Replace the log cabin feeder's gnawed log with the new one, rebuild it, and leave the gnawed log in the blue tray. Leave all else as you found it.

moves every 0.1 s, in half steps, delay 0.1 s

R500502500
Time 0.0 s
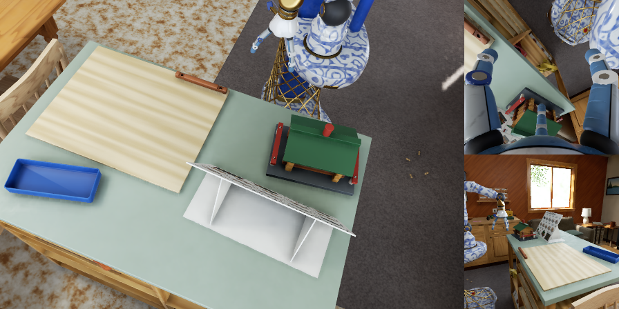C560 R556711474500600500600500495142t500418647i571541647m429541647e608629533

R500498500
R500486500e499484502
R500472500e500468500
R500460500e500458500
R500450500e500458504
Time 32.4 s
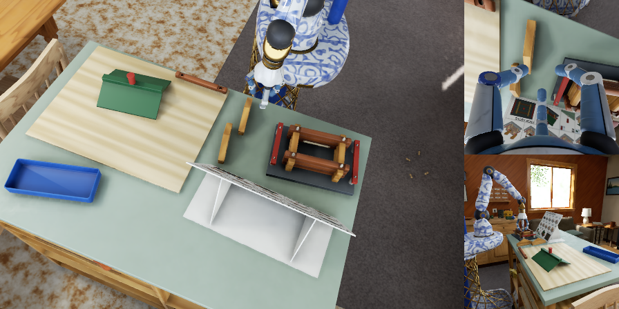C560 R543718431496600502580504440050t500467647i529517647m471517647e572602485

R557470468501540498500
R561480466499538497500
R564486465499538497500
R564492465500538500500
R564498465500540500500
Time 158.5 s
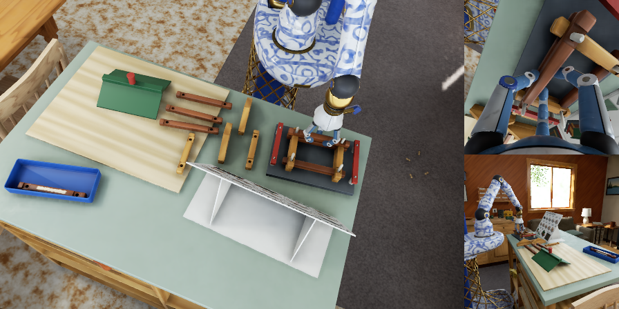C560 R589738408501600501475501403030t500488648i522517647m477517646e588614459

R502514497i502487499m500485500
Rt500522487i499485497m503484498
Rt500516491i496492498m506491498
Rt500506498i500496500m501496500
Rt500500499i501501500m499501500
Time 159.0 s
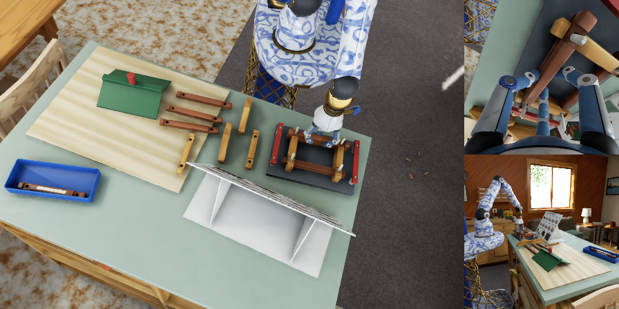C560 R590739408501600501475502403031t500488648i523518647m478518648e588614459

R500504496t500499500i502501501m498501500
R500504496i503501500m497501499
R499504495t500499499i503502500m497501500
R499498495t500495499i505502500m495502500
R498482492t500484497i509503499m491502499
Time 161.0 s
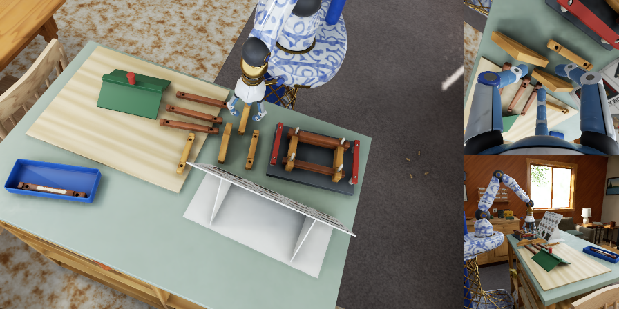C560 R527725422502600503474503404050t500467646i529517647m472516647e565608469

R395528525
R395532525
R397536526501500503500
R403540525
R414548522
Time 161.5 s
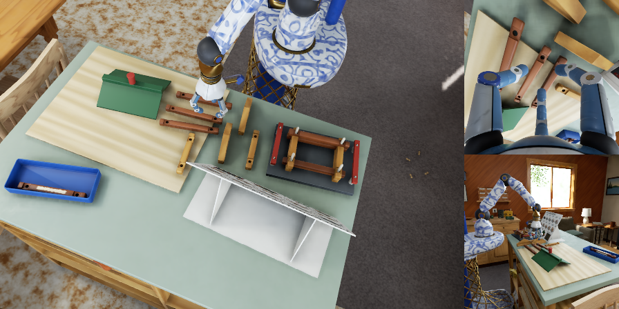C560 R499733430502600504473505404050t500467646i529517647m472516647e550616462

R430552517e453540478
R460544509e472530481
R487530502
R500516500
hold
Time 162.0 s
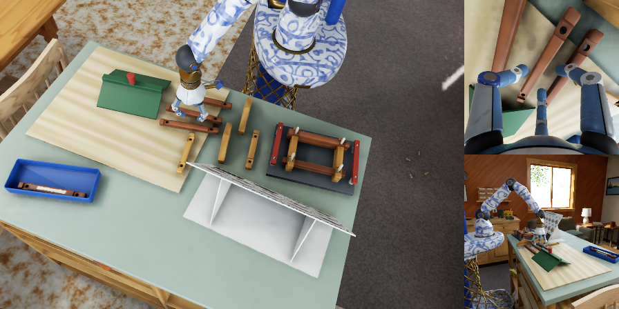C560 R487743433502600504473505404050t500467646i529517647m472516647e539625457

hold
hold
R502514501
R502526504503500499500
R503526506
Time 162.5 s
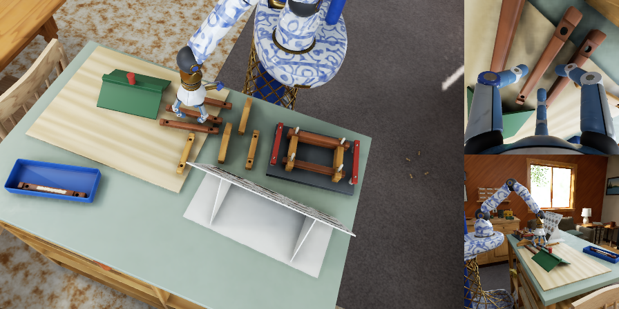C560 R487745433501600504473505404050t500467646i529517647m472516647e538625457

R502520508
hold
R501506503
hold
R500502500
Rt500509500i494496500m499501500
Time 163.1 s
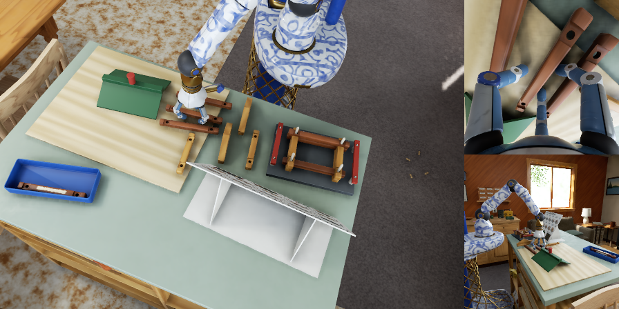C560 R488748434501600505473506404050t500467646i529517647m472516647e537627456

Rt500508503m506497500
Rt500508503m508496499
Rt500510502i498499500m509495499
Rt500514499m504497499
Rt500515497m500499500
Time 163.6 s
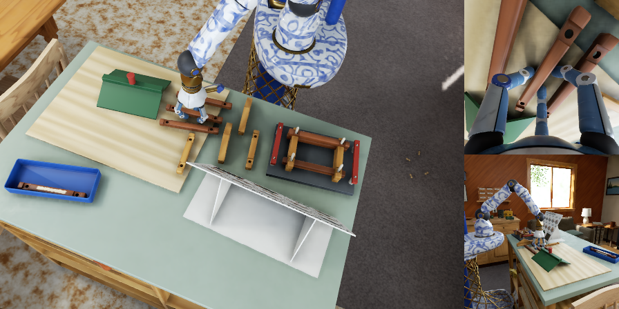C560 R488748434501600505473506404032t500479650i523513647m479513646e537627456

Rt500518495m498500500
Rt500519493i500497500m496499500
Rt500521490i501493499m496496500
Rt500524486i501488498m495491499
Rt500525484i500486497m496488499
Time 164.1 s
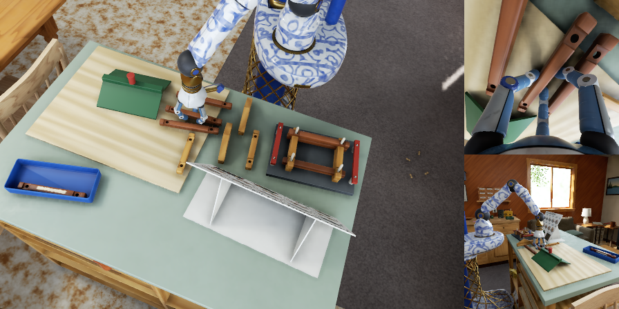C560 R488748434501600505473506404031t500488649i523519647m477518647e537627456

Rt500525484i498485497m498487499
hold
R500500500
R500482500
R504462498
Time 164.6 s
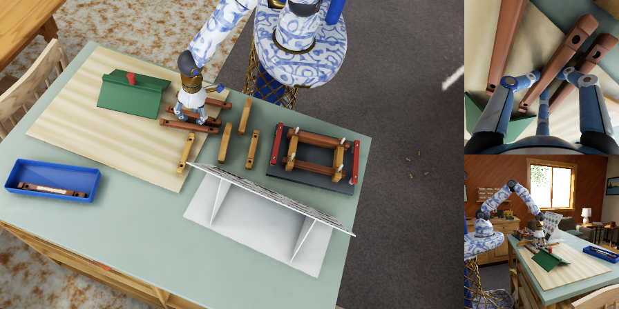C560 R488748434501600505473506404031t500489648i523520647m477519647e537627456

R522442490
R544432479499500502500
R567442467497498501500
R585458457
R592472452
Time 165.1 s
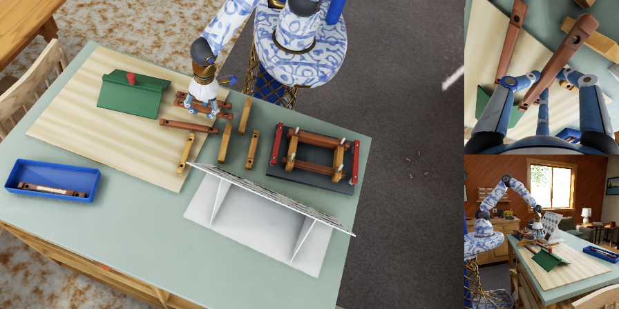C560 R499733429500600504474504404031t500489648i523520647m477519647e548618461

R595478451498498499500
R595482451
R595486451
R595490451498498499500
R597490452497498501500
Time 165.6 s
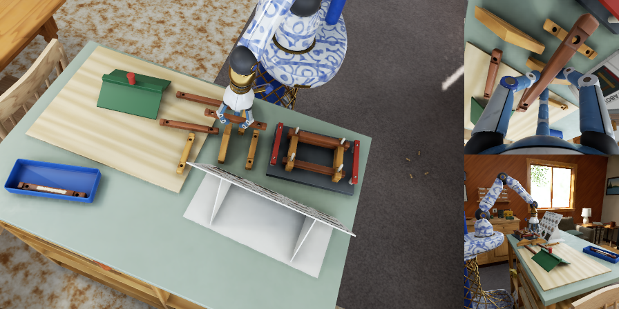C560 R524727415500600503475503403031t500489648i523520647m477519647e562612462

R597492452
R598492450498500499500
R598494450497498498500
R597496452
R595498451497498501500
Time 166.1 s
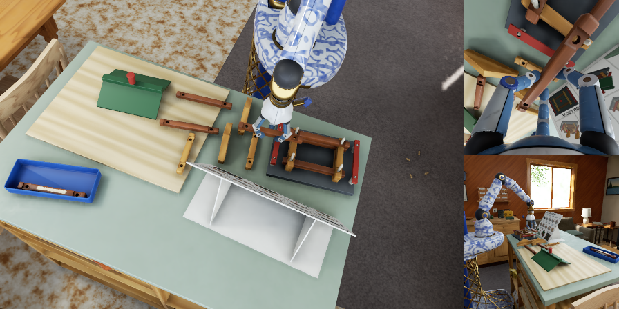C560 R550724402500600500476500403031t500489648i522520647m477519647e573612461

R595500451
R598500450498498499500
R597502452497498498500
R589506454
R575510462
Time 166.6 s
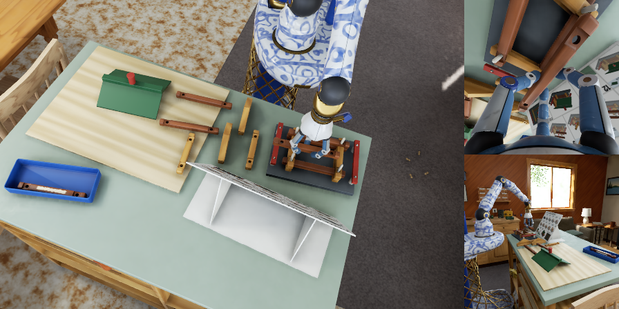C560 R576724388499600499477499403031t500490647i522520647m477519647e583615456

R545516478
R517520491
R500516500
R499508502497500501500
hold
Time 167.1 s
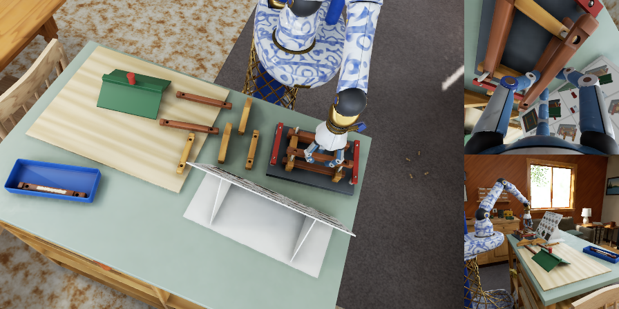C560 R584728384499600498477498403031t500490647i522520647m477519647e588619452

hold
R499506502498498499500
R497512505496498500500e506496506
R497516505
R499518502
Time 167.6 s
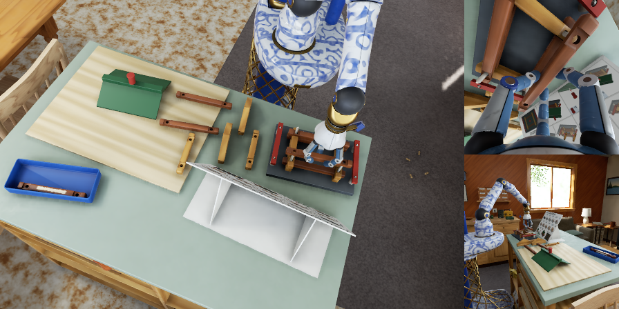C560 R584729385499600496478496402031t500490647i522520647m477519647e588619453

R498526499
R501532498
R500534500
R500530500
R500522500
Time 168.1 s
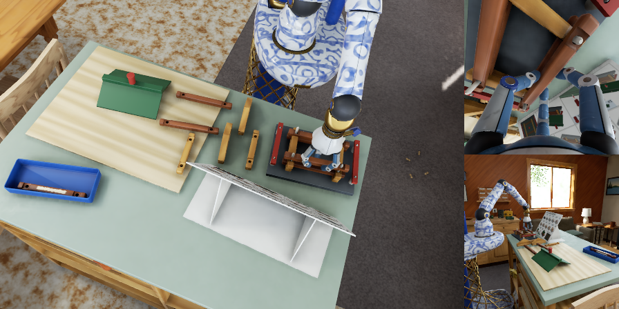C560 R584736384499600496478496402031t500490647i522520647m477519647e589621450

R500516500
R501510498
R502504497
R503504495
R503506495
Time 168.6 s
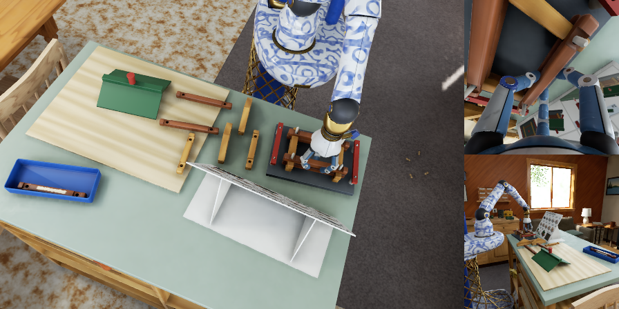C560 R584738384499600496478496403031t500489647i522520647m477519647e589623448

R503508495
R502510497
Rt500504499i501492500m500493500
Rt500506498i502486499m501488499
R503510499t500509497i500485499m502485498
Rt500515494i498485498m503484497
R502510501t500520491i498484497m504483496
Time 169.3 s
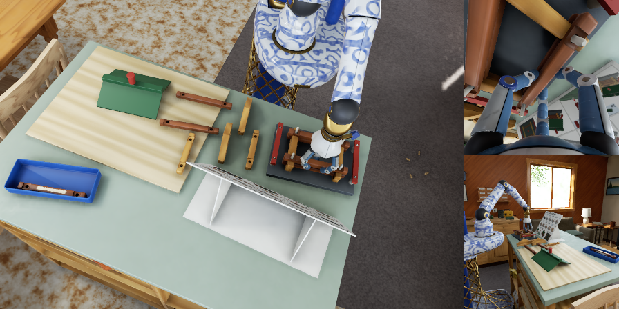C560 R584738384499600495478495403031t500486649i522517647m477516647e589623448

R500508500t500523489i497484497m505483496
R497508501
R495508504
R496508507
R498508503
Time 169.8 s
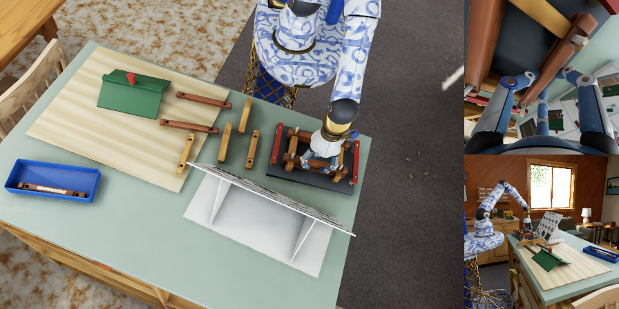C560 R583738384499600495478495402030t500487649i522517647m477516647e589623448

R501508498
R503508495
R505510491
R505510491
R503512495t500508496i502495499m500497499
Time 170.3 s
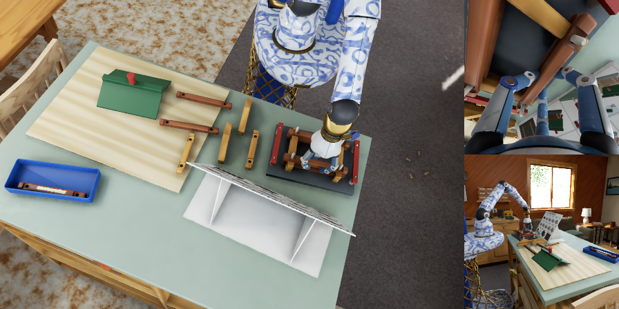C560 R584738383499600496478496402030t500486650i522517647m477516647e589623448

R502514497t500513492i503492498m500495498
Rt500517490i504490498m500493498
R501512498t500522487i504488498m501490498
Rt500524486m501488498
Rt500523487i502487500m501485498
hold
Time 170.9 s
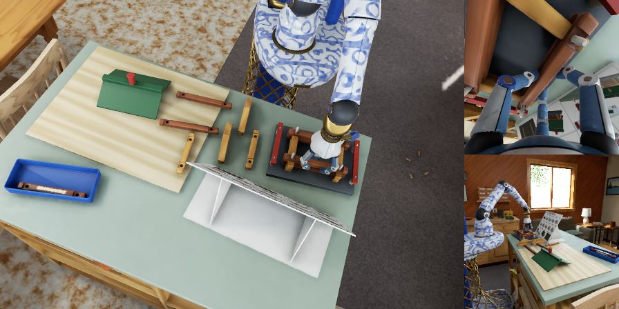C560 R584739383499600496478496402031t500487648i522517646m477516646e589624447

Rt500504499i500497500m500498500
Rt500502500i500499500m500499500
Rt500500499i501500499m499500500
Rt500500499i502500499m499500500
Rt500500499i503501500m498501500
Rt500499499i503501500m497501500
Rt500494499i506502500m495502500
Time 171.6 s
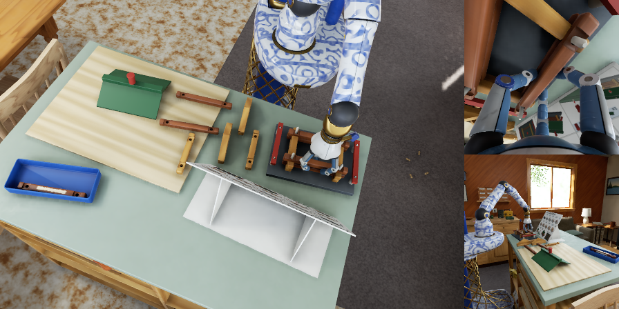C560 R584740383499600496478496402035t500483648i524518646m476517647e589624447

Rt500487499i507501501m494502500
Rt500487499i505500501m497500500
Rt500493500i502499501m500498500
Rt500499500i499498500m502498500
Ri497497500m503497500
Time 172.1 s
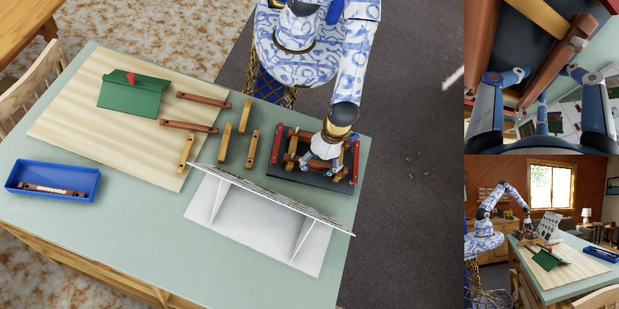C560 R584740383499600496478495402051t500470647i531519647m470518647e589624447

Ri497497500m503498500
R498498499505502499500i497498500m503498500
R497492498511502497500
R495488497514502496500i498499500
R495488497512502495500i498499500
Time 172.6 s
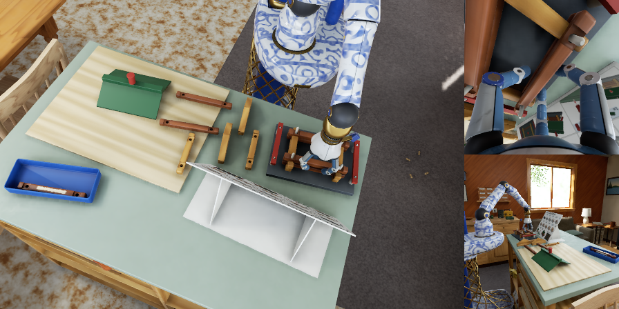C560 R584739383500600499478499403044t500471647i527516647m474515647e589625446

hold
Ri499499500
R497502501
hold
hold
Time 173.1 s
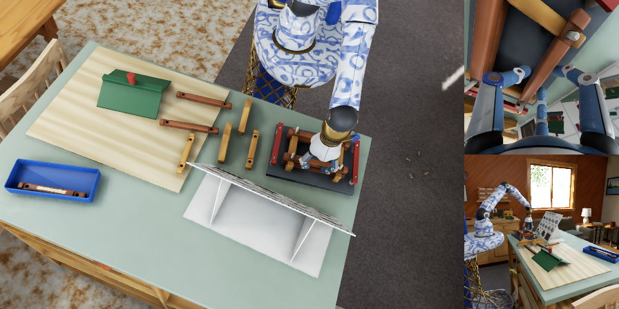C560 R583737383502600505477505403042t500471647i525515647m475515647e587626445

hold
R502504501
hold
R500504500
hold
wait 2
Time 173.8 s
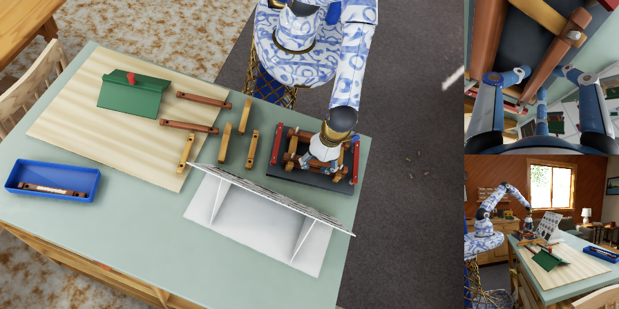C560 R583737383502600505477505403042t500471647i525515647m475515647e587626445

Rt500508503i492495501m508495501
hold
Rt500510501i491495500m509495500
Rt500515497i490494498m509494498
Rt500517496i489492496m511492496
Rt500518495i489490495m511490495
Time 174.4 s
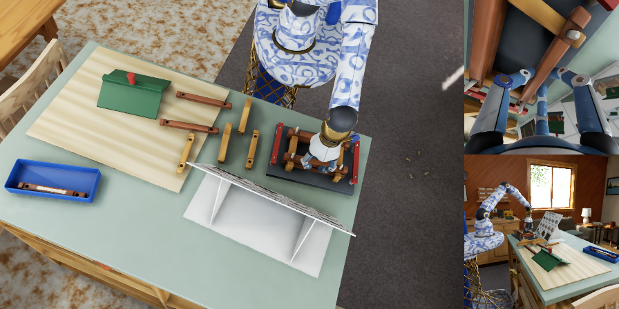C560 R583737383502600505477505403025t500480650i517512648m483512648e587626445

Rt500520492i490487493m510487494
Rt500524489i495484494m506485494
Rt500526486i498485494m503484494
hold
hold
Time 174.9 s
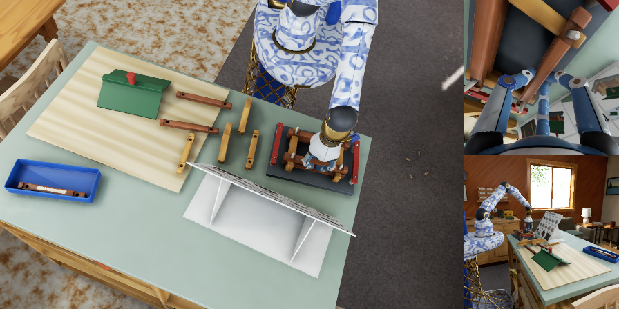C560 R583737383502600505477505403017t500482650i511512646m489511646e587626445

hold
R501500494
R504498489498500499500
R503500490
R502502492
R501504494498498499500
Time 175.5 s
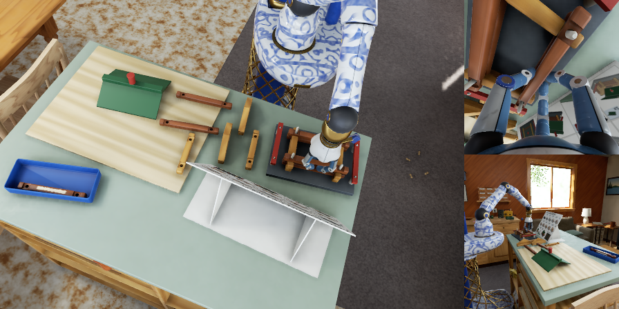C560 R583737382502600505477505403017t500481650i511511645m489510646e587627444

R501508494
R501510494498500499500
R500510496
R501508498t500516494i506498502m495498501
Rt500522491i510496503m492496502
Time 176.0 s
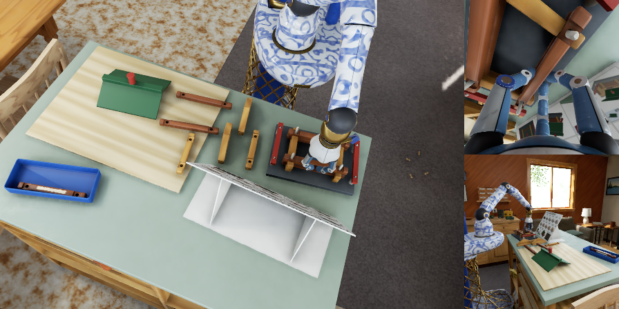C560 R583738382503600504477505403017t500481650i511511645m489510646e587627444

R499504497t500524489i513493504m488494503
Rt500525487i512492503m488492502
Rt500526486i508490501m492490500
R500504496t500526485i502487498m497487498
Rt500520490i497493498m503493498
Rt500507497i500496499m500496499
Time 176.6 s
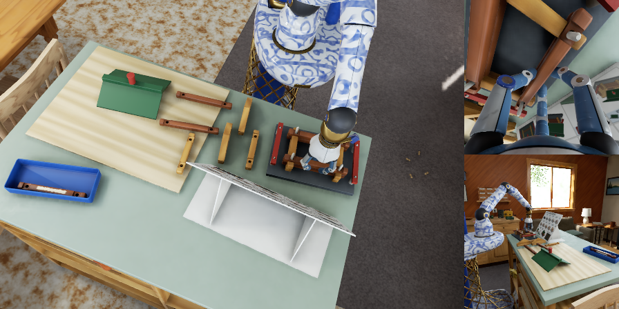C560 R583739382503600504477505403026t500482649i519513649m481512648e587627444

R500504493t500499500i501500500m499500500
Rt500499500i502501500m498501500
Rt500500499i503502500m497502500
Rt500500499i503502500m497502500
Rt500497499i504502500m496502500
R500502500t500492497i506502499m493503499
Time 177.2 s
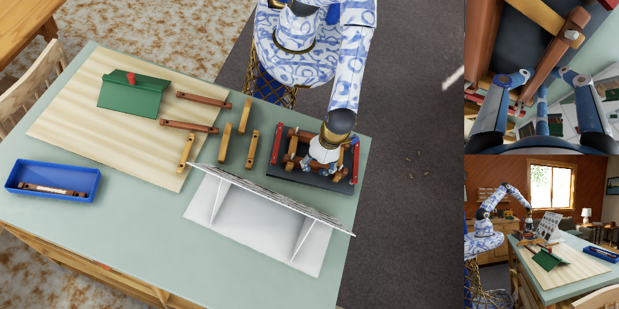C560 R583739382503600504477505403033t500477650i521514649m478514648e587627443

Rt500487496i509504498m490505499
Rt500490497i507503498m492504499
Rt500496499i503501499m497501499
Rt500501500m501499499
Rt500502501i499499500m502498500
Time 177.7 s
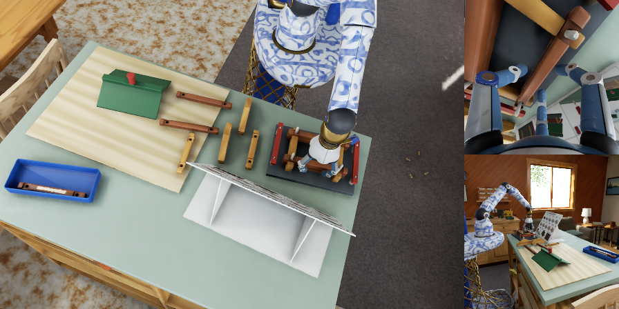C560 R583739381503600504477504403053t500466646i530517647m469518647e587627444

Rm502499500
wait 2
R499502497
hold
R499498497
R499480495
R495462493500498500500
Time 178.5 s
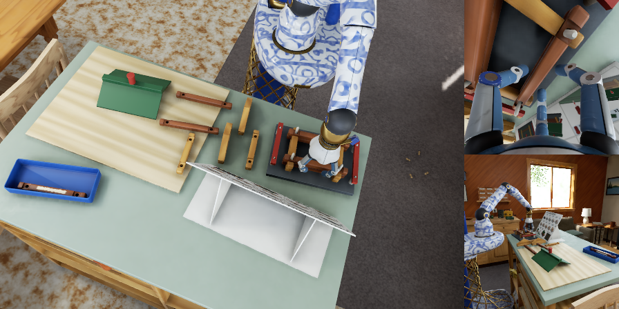C560 R583739381503600504477504403050t500467647i529517647m471517647e587627443

R483442497500488500500
R467432504499474502500
R442440508497466501500
R422458511500464500500
R410474513500462500500
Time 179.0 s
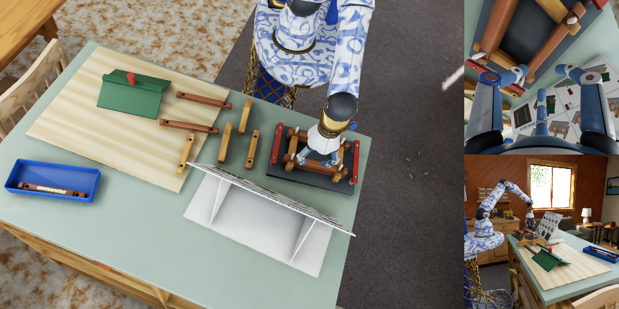C560 R576724381502600503493503400050t500467647i529517647m471517647e582621449

R406486515499460502500
R404494514499460502500
R404500514499462502500
R402504513499462502500
R404508514499462502500
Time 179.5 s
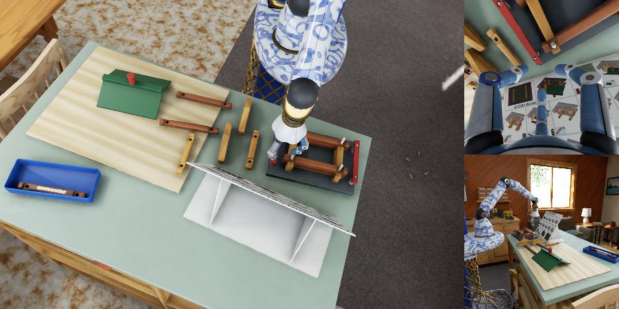C560 R551719385501600503529502404050t500467647i529517647m471517647e570618452

R406512515501462503500
R404514514501460503500
R405516512499460502500
R406520515499462502500
R406522515499462502500
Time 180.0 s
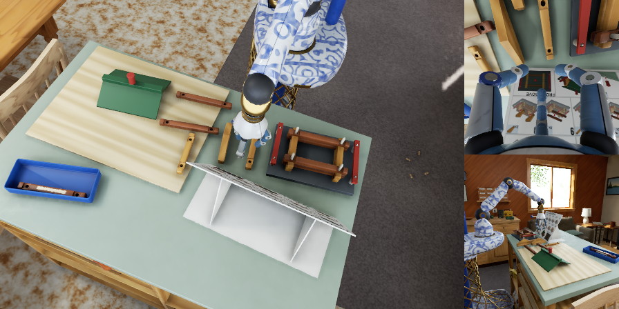C560 R525722389499600502562503421050t500467647i529517647m471517647e557621452

R409526514501462503500
R409528514501460503500
R410532513499460502500
R411538514499462502500
R417546512501462503500
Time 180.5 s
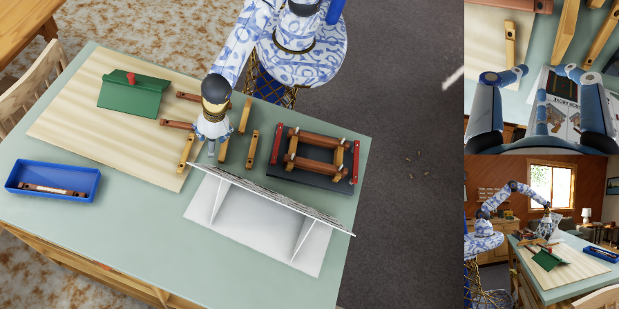C560 R500729393498600502586503449050t500467647i529517647m471517647e542628451

R430554510500464504500
R448558507498468503500
R472548505499480502500
R493534500
R500518500
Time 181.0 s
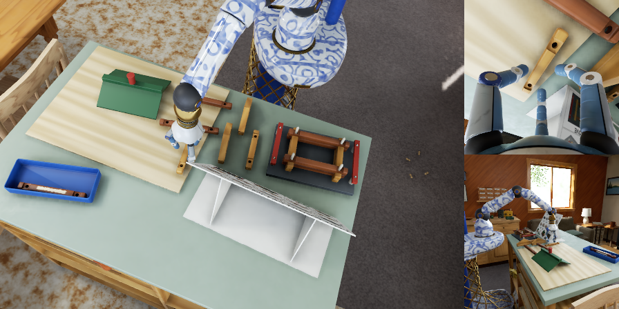C560 R484742395496600501597504476050t500467647i529517647m471517647e530639450

hold
R502502501
hold
R503504499
R503512502
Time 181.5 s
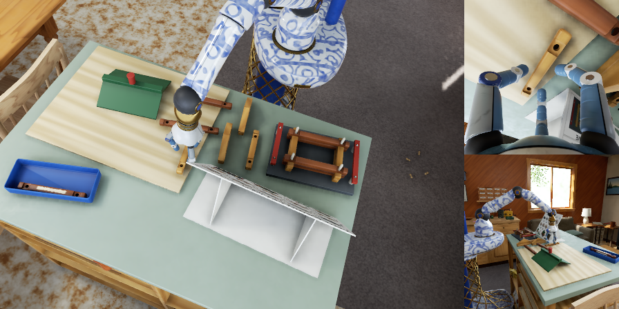C560 R484744395496600501597505476050t500467647i529517647m471517647e530640450

R505520503499502502500
R501522503
R494520503
R495514501
R497506501
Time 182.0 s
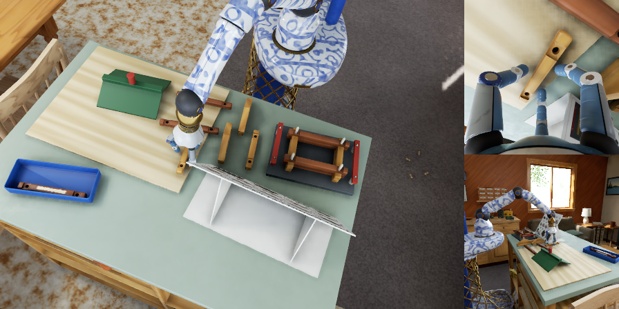C560 R484748396495600501597505476050t500467647i529517647m471517647e529641449

hold
hold
Rt500511500i494496500m506496500
Rt500508503
Rt500508503
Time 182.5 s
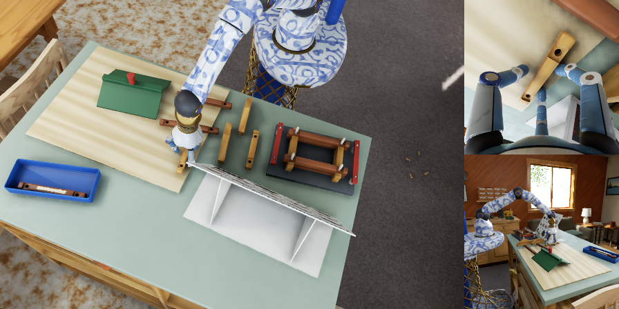C560 R484748396495600501597505476047t500469647i528516647m472516647e529641449

Rt500511501
Rt500515498
Rt500515497
Rt500519493i500499499
Rt500521491i500496499m500496499
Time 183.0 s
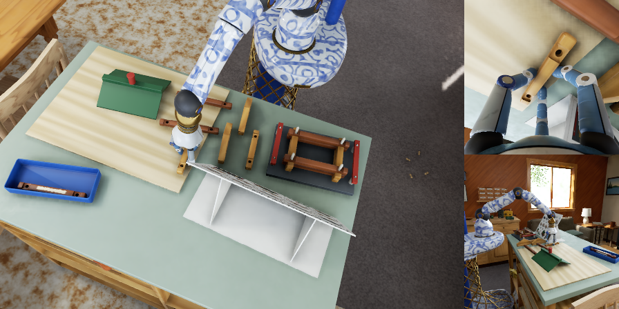C560 R484748396495600501597505476032t500483650i523515647m477515647e529641449

Rt500524487i500492497m501492498
Rt500525485i499487497m501487497
Rt500525484i497484496m502484496
Rt500525483i495483496m505483496
R502498501
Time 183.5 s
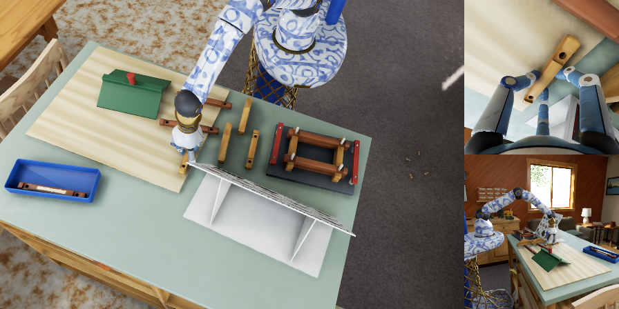C560 R484748396495600501597505476031t500489648i523519646m477519647e529641449

R501482503e513486501
R505462507e518472508
R522438517e525448524
R543422525501500498500
R569426524
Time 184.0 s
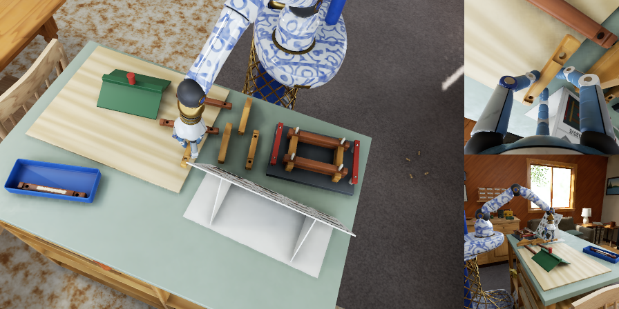C560 R487738399495600500597505476031t500489647i523519646m477519647e533635452

R588438516
R599454508501498498500
R604464504502498497500
R608472500
R610478497500500496500
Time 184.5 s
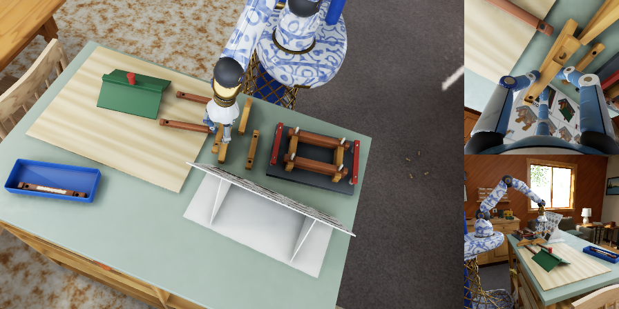C560 R511724401496600500597504476031t500489647i523519646m477519647e547619460

R611484495
R612488493
R612492490502498497500
R613496489
R612498490499500497500
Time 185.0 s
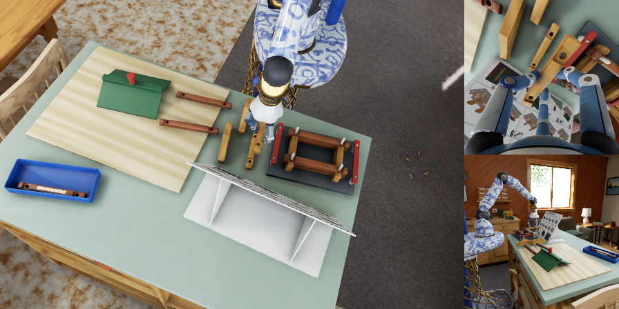C560 R541719399498600500597502477031t500489647i523519646m477519647e560612464

R610498489499500497500
R611502488
R610504485500498496500
R610506485
R610508485
